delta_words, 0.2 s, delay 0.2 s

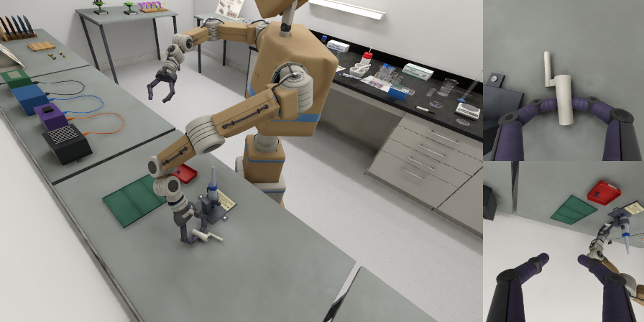R -311 529 927, -19 50 -84, 98 0 -22, 46, tips 0 -32 146, 0 31 146. L -77 807 447, 47 84 -26, -48 0 -87, 17, tips 0 19 130, 0 -15 131. Base. Camera 808, 6 68 73, 100 -9 0

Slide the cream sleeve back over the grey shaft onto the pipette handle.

R right 0 open 1t500500499i500499500 L down 1 tipaway 0 close 17t500484491i500524483 B500500500
